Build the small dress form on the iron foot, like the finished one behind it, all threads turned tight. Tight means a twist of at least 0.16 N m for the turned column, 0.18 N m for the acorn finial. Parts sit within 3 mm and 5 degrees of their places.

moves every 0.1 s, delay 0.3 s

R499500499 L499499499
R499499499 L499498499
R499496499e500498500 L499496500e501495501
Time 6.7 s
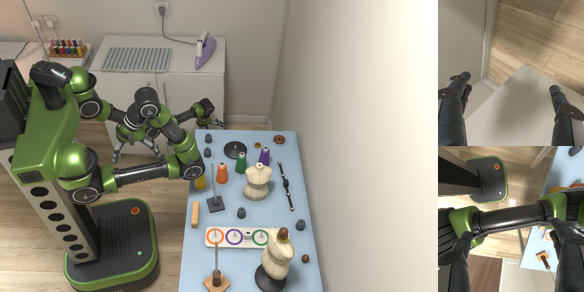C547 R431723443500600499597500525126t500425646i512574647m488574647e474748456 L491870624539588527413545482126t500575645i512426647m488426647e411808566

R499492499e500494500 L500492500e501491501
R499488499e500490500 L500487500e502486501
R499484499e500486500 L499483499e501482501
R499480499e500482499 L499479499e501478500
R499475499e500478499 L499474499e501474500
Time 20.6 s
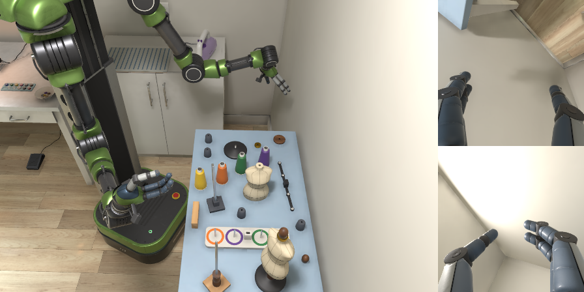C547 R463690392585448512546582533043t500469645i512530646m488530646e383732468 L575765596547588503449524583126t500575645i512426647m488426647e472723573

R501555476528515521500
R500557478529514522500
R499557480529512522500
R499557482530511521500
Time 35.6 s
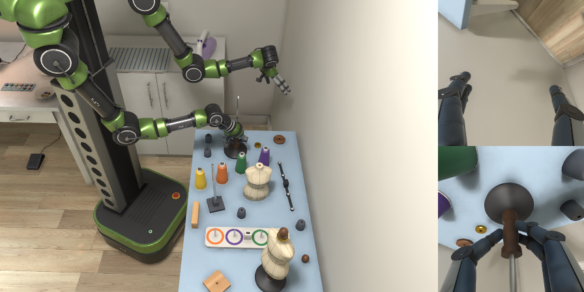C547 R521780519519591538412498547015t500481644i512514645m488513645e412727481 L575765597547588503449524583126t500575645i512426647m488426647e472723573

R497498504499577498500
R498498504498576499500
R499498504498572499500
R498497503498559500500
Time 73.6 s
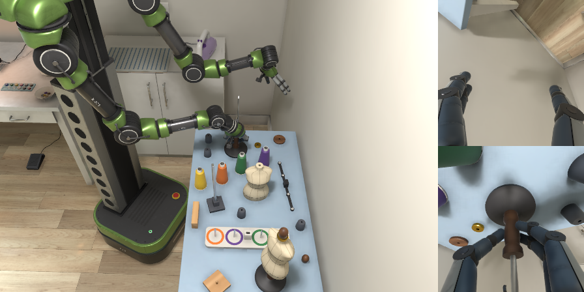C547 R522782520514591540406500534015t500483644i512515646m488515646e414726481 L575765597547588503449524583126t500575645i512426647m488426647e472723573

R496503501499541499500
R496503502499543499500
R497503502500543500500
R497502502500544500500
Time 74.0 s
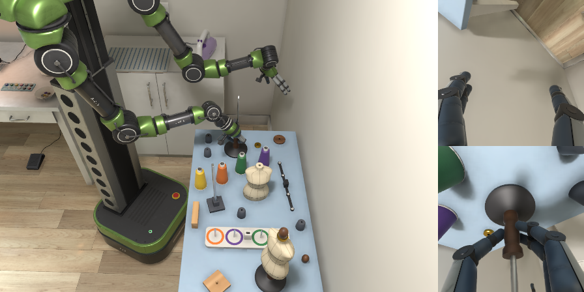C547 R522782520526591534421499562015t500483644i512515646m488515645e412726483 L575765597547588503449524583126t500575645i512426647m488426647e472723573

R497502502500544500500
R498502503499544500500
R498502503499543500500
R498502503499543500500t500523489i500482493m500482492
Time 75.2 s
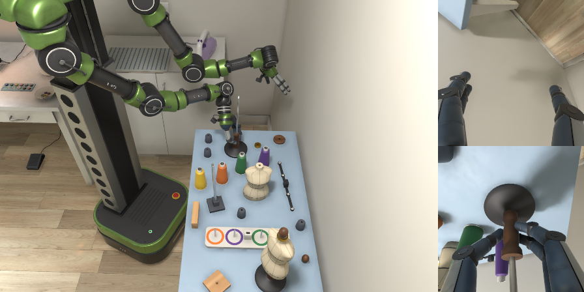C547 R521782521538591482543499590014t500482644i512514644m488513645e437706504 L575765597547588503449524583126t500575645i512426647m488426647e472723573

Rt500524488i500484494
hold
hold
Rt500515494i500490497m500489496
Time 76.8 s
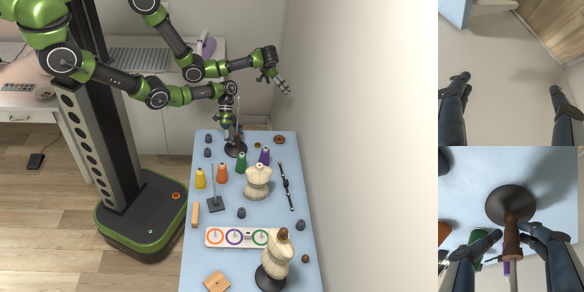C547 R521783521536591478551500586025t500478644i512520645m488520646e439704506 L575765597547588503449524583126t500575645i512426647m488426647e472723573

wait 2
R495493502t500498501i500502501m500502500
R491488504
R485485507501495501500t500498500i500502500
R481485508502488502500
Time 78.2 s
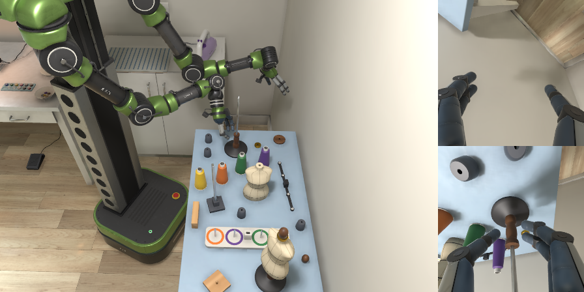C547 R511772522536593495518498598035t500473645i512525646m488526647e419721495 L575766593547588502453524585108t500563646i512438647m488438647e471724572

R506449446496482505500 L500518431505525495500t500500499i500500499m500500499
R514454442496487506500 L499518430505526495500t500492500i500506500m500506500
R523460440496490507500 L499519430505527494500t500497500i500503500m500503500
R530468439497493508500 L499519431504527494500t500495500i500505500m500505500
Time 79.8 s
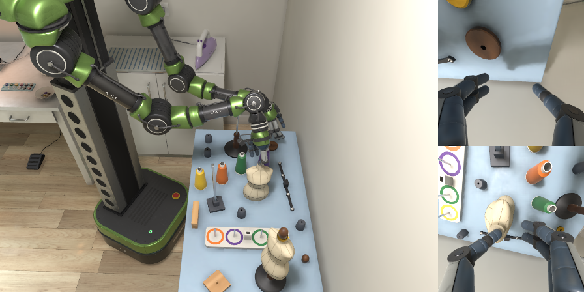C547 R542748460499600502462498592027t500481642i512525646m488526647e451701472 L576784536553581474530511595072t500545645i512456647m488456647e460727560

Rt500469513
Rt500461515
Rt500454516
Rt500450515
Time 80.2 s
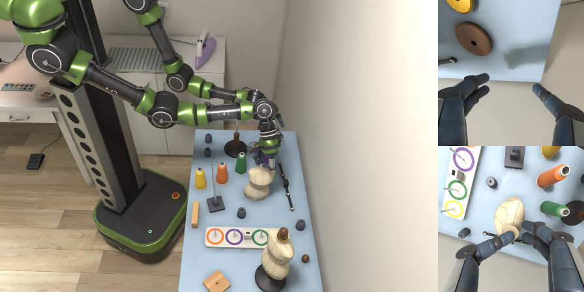C547 R545750456493600501456496589010t500498633i512525646m488526647e456695470 L575784536553581474530511595072t500545645i512456647m488456647e460727560

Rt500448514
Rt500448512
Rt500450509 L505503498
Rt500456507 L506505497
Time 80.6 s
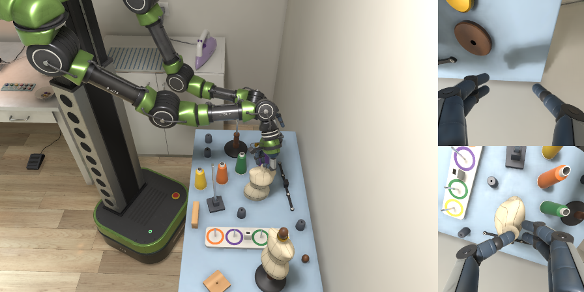C547 R545750455493600502455495589012t500496635i512525646m488526647e456695470 L575784536553581474530511595072t500545645i512456647m488456647e460727560

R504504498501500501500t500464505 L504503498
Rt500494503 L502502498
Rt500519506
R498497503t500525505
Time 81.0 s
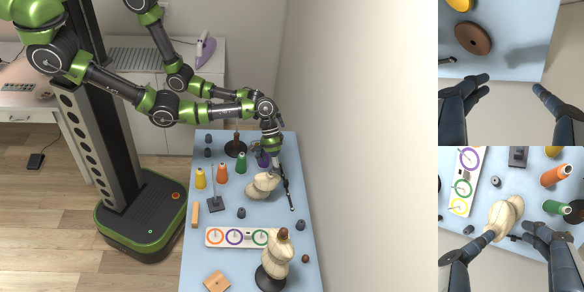C547 R546750454495600497456500590071t500438643i512525646m488526647e456696471 L576784536553581474530511595072t500545645i512456647m488456647e461727560

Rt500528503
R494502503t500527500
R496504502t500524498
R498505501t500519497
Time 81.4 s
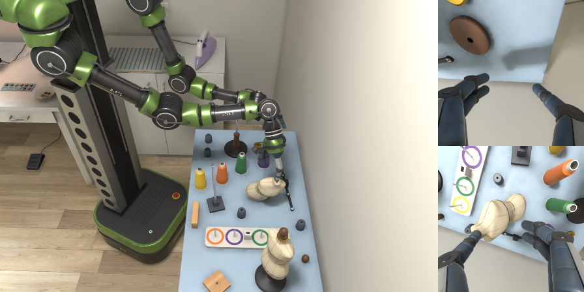C547 R549748454495600498455499589064t500444647i512525646m488526647e457695471 L577785536553581475530511595072t500545645i512456647m488456647e460728560

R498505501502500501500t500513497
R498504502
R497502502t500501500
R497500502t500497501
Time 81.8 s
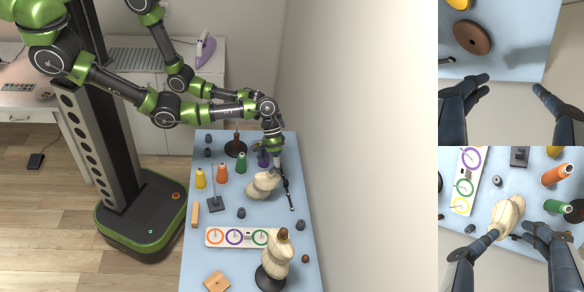C547 R548747454494600499455498589031t500477645i512525646m488526647e457695470 L576785536553581474530511595072t500545645i512456647m488456647e460727560

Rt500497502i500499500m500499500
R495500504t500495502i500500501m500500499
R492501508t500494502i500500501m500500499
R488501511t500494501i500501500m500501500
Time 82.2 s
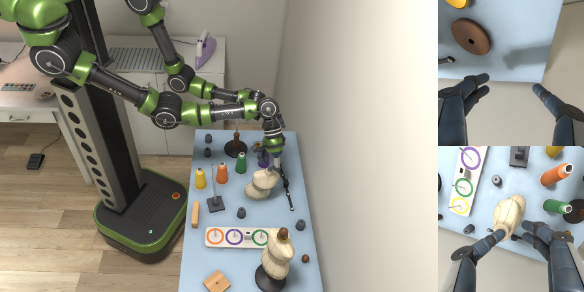C547 R548747454494600500455497589028t500480644i512525646m488526647e457695470 L576785536553581474530511595072t500545645i512456647m488456647e460728561

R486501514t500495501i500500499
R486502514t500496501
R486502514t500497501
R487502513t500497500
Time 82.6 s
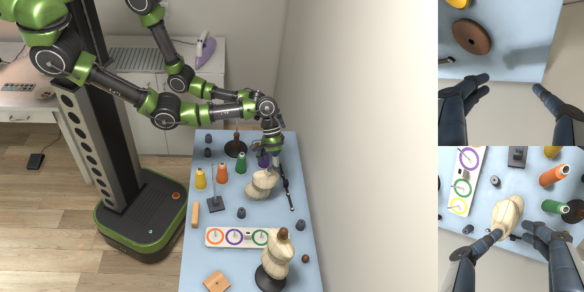C547 R546747455494600500455497589032t500476645i512526647m488525646e455697471 L576785536553581474530511595072t500545645i512456647m488456647e460727561

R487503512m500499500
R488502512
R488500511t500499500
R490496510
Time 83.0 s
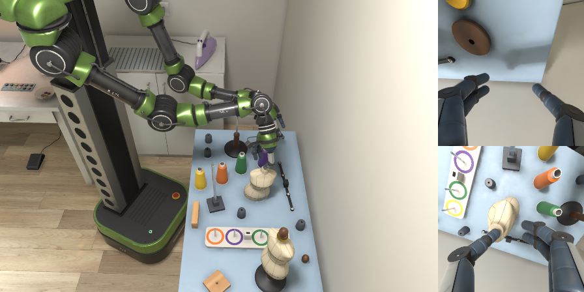C547 R543747459494600500455497589036t500473646i512525646m488526647e452700473 L576785536553581474530511595072t500545645i512456647m488456647e460727561

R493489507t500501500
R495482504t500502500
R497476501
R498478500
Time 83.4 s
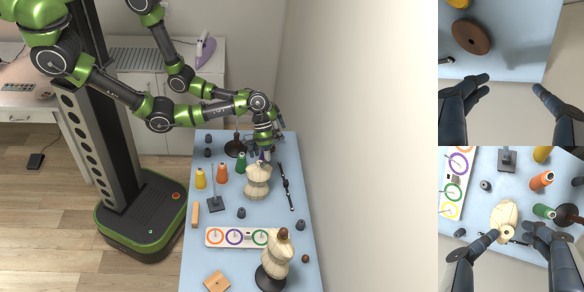C547 R540747462494600500455497589037t500471646i512525646m488525647e449703474 L576785536553581474530511595072t500545645i512456647m488456647e460727561

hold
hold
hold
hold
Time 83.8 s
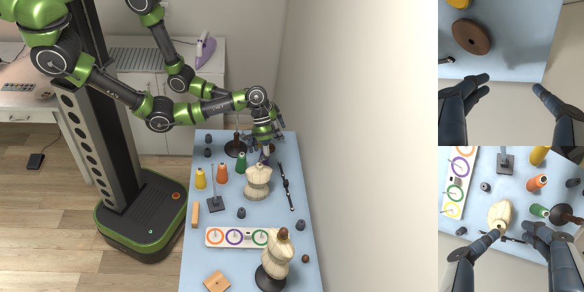C547 R539741463494600500455497589035t500473646i512525646m488525647e449703475 L576785536553581474530511595072t500545645i512456647m488456647e460727561

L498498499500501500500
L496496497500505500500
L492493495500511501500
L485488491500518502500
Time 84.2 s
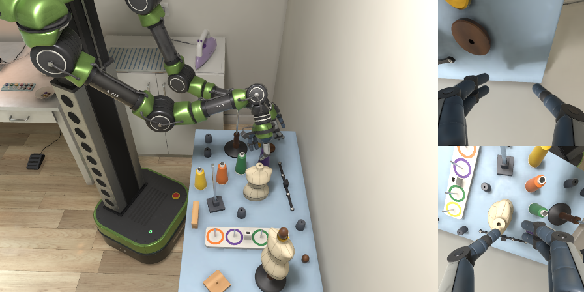C547 R539740463494600500455497589035t500473646i512525646m488525647e450703475 L576785536553581474530511595072t500545645i512456647m488456647e460727561

R498499500 L479483487500525502500
L474481483499530501500
L471483479498533499500
L472491476498533498500
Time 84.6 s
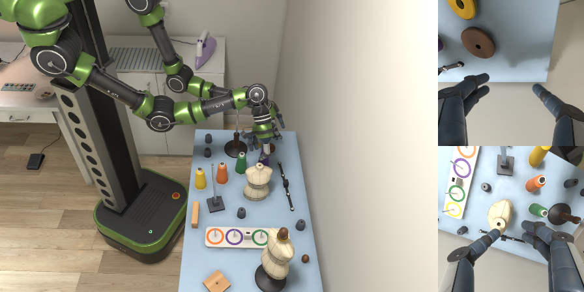C547 R539740463494600500455497589035t500473646i512525646m488525647e450703475 L574783534548582468541511591072t500545645i512456647m488456647e458728561

L477501474498531497500
L483511477499526498500
L490516482500520498500
L494515488500513499500
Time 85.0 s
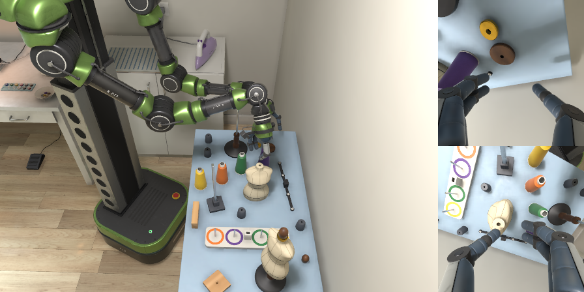C547 R539740463494600500455497589035t500473646i512525646m488525647e450703475 L565779527534581453569512571072t500545645i512456647m488456647e451730564

L497511493
L497506496500504500500
L498502498
hold
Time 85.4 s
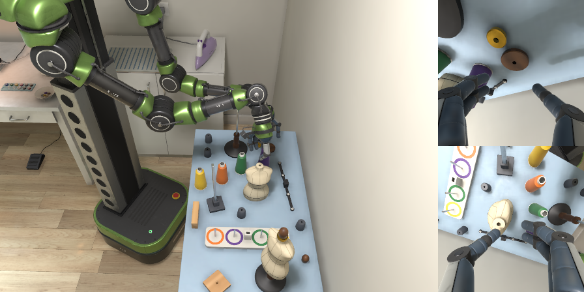C547 R539740463494600500455497589035t500473646i512525646m488525647e450703475 L562784521524581446583511555072t500545645i512456647m488456647e450730565

L499499500
hold
hold
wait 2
L497498500
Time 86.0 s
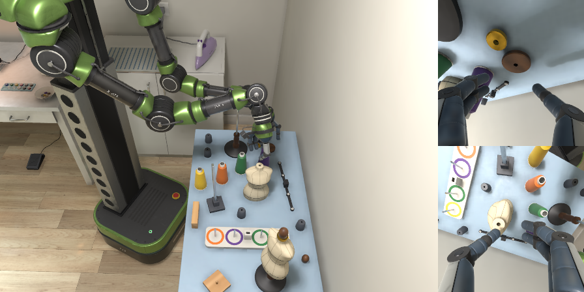C547 R539740463494600500455497589035t500473646i512525646m488525647e450703475 L562784521523581446584511553072t500545645i512456647m488456647e450730565

L496496501
L495496501
hold
hold
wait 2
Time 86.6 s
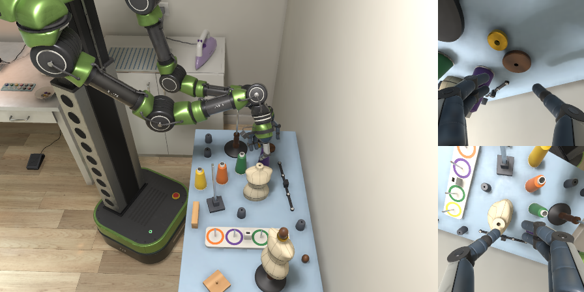C547 R539740463494600500455497589035t500473646i512525646m488525647e450703475 L561784521523581446584511553072t500545645i512456647m488456647e449731565

L500505499
L501513499
L501521498
L501527499
L500527499
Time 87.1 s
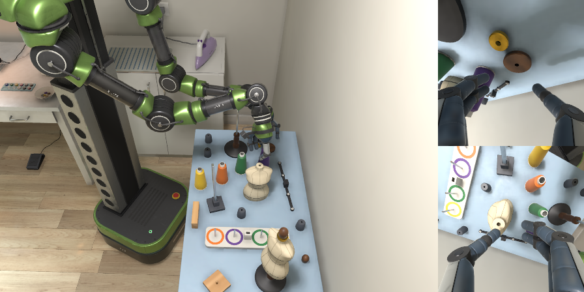C547 R539740463494600500455497589035t500473646i512525646m488525647e450703475 L561784521523581446584511553072t500545645i512456647m488456647e449730565

L500523499
L499515499
hold
L498504500t500501500
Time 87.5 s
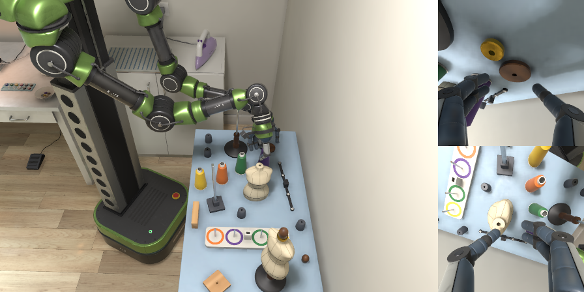C547 R539740463494600500455497589035t500473646i512525646m488525647e450703475 L561792521523581446584511553072t500545645i512456647m488456647e451730564

Lt500496500i500504500m500504500
Lt500488500i500512500m500512500
Lt500488500i500512500m500512500
Lt500488500i500512500m500512500
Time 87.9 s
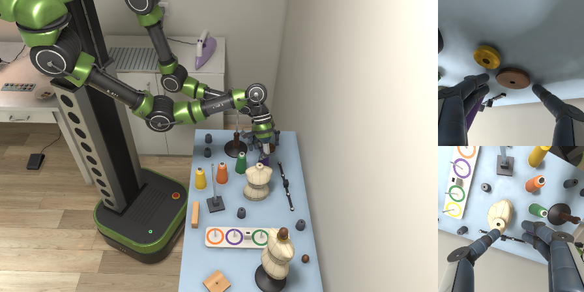C547 R538739463494600500455497589035t500473646i512525646m488525647e450703475 L562794521524580446584510553071t500545645i512456647m488456647e452730564

Lt500498500i500502500m500502500
Lt500493499i500505499m500503499
Lt500487497i500509498m500506498
Lt500484497i500511498m500508498
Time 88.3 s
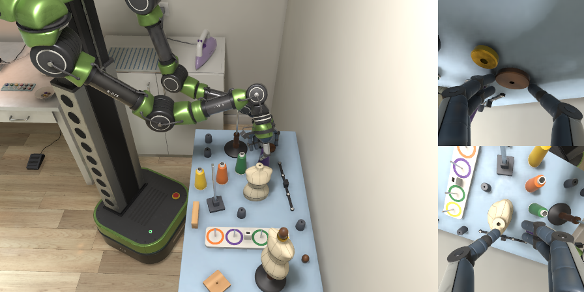C547 R539740463494600500455497589035t500473646i512525646m488525647e450703475 L562794521525580446584510553052t500537645i512466647m488469647e452730564

L497501500t500484497i500515497m500509498
L497492500i500517497
L497482500i500518497
L498474499i500519496m500502500
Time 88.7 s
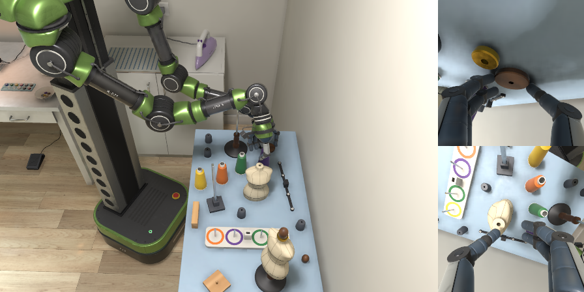C547 R539740463494600500455497589035t500473646i512525646m488525647e450703475 L562795521524580446584510553046t500533644i512465647m488475645e452730564

L498471499
L498477499
L499483500
hold
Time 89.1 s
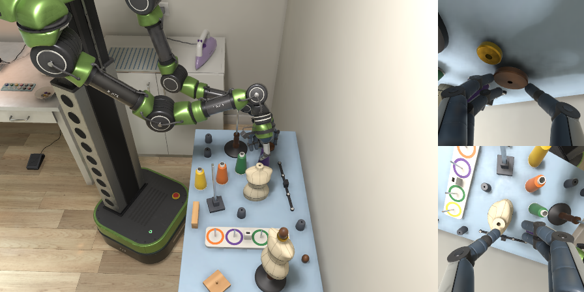C547 R539740463494600500455497589035t500473646i512525646m488525647e450703475 L562790521524581446584511553043t500532644i512464647m488480644e450730565

L499495500
hold
hold
hold
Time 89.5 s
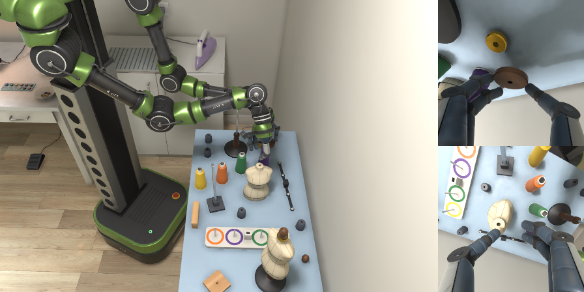C547 R539740463494600500455497589035t500473646i512525646m488525647e450703475 L561785521523581446584511553043t500532644i512464647m488480644e450730565

R499497499 L499497500
R499491499e501490499 L499491500e502491499
R499482499e501481499 L499483500e502482499
R498473500e501473500 L499473499e501474499
R498466500e502469500 L499466499e501471499
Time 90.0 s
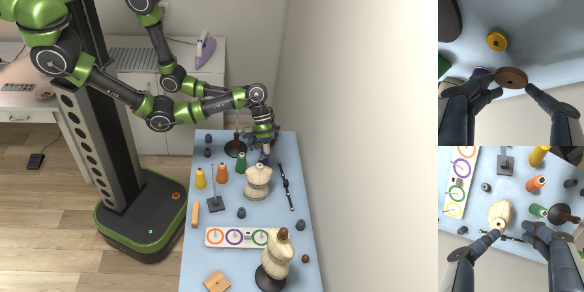C547 R539739463494600500455497589035t500473646i512525646m488525647e450703475 L561785521523581446584511553043t500532644i512464647m488480644e450730565

R498465500e502469500 L498464499e501471499
R498467500e502469500 L498467500e501471499
R498470500e501470499 L499470500e501471499
R498471499e501470499 L499471500e502471499
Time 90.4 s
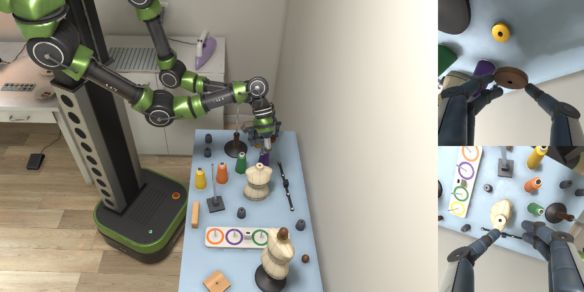C547 R539731463494600500455497589035t500473646i512525646m488525647e450696475 L561777521524581446584511553043t500532644i512464647m488480644e450724565

R498471499e501470499 L499470500e502471499
R498474499e501470499 L499473500e502471499
R498481500e500475499 L499480500e502474499
hold
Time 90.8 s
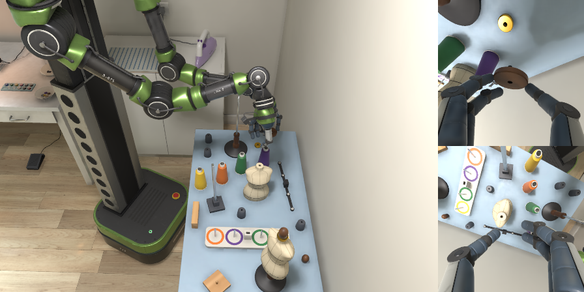C547 R539722463494600500455497589035t500473646i512525646m488525647e450687475 L561767521523581446584511553043t500532644i512464647m488480644e450715565

hold
hold
L499498499
R499498499
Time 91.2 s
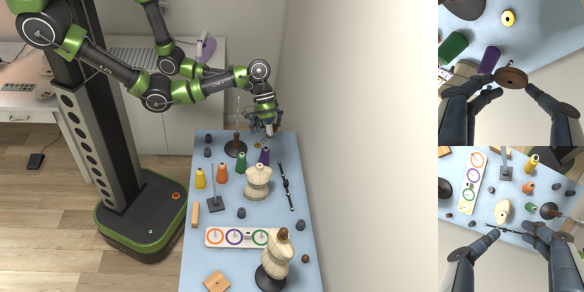C547 R539716463494600500455497589035t500473646i512525646m488525647e450680475 L561762521523581446584511553043t500532644i512464647m488480644e450707565

hold
hold
L496489500500498500500
L493477500500496501500
L489461501500494503500
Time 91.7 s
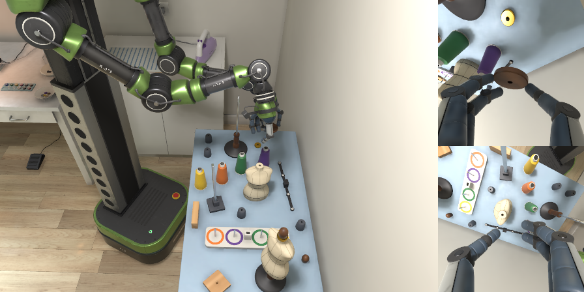C547 R539716463494600500455497589035t500473646i512525646m488525647e450679475 L561761521523581446584511553043t500532644i512464647m488480644e450707565

L484449501500493504500
L480439503501491504500
L476434504501490503500
L471432504501488503500
